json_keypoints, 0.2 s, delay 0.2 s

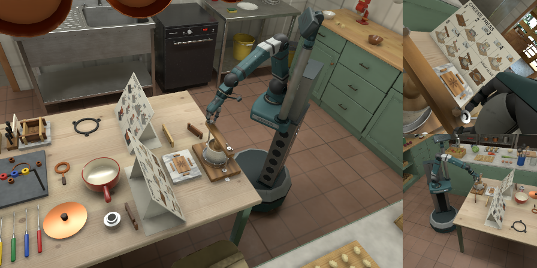R 229 541 215, 1 0 -100, 31 95 1, 18, tips 15 25 124, 16 70 125, 6 45 64. Base. Camera -289 1610 1201, 35 -65 -68, -84 -54 8
{"arm": {"points": [228.1, 540.9, 335.1, 223.2, 523.4, 215.0, 235.1, 559.1, 215.2], "thumb": [15.3, 24.8, 124.3], "index": [15.5, 70.3, 125.4], "middle": [6.4, 44.7, 64.1]}, "base": [0.0, 0.0, 0.000]}

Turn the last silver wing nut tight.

{"arm": {"points": [230.1, 534.9, 342.6, 222.6, 510.2, 222.5, 239.6, 560.1, 222.7], "thumb": [15.4, 14.1, 124.2], "index": [15.5, 79.6, 125.4], "middle": [6.4, 43.8, 73.7]}, "base": [-0.1, 0.0, 0.000]}
